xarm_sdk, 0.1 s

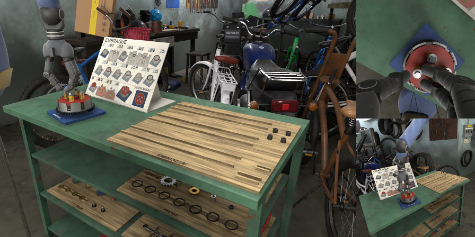R 736 187 117, 1 0 -100, 14 -99 0, 17, tips 0 -21 177, 15 19 178, -15 19 178. Base. Camera -171 -511 403, 90 24 -37, 25 -97 0
arm.set_servo_cartesian([736.4, 187.0, 117.1, -179.8, -0.6, 8.3])
arm.set_gripper_position(97)
arm.move_thumb(0.0, -20.6, 176.9)
arm.move_index(15.2, 19.4, 178.3)
arm.move_middle(-15.2, 19.3, 178.1)
base.move(0.0, 0.0, 0.0)

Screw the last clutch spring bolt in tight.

arm.set_servo_cartesian([734.2, 186.5, 116.0, -180.3, -0.5, 36.8])
arm.set_gripper_position(99)
arm.move_thumb(0.0, -20.5, 177.0)
arm.move_index(15.2, 19.9, 178.0)
arm.move_middle(-15.2, 19.2, 178.1)
